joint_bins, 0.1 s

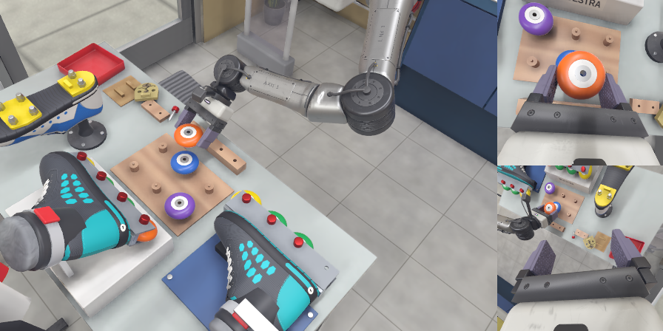R joints 68 50 -38 127 -104 88 33, 484 -192 391, 54 43 -72, 56 -82 -7, 94. L joints 69 33 -98 111 15 -77 -87, 554 101 89, 77 -1 -64, -1 -100 0, 69. Torso joints 383. Camera 988 645 865, -47 -39 -79, -69 72 6

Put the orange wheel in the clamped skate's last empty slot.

128 128 128 128 128 128 128 255 128 145 127 139 125 134 127 160 128
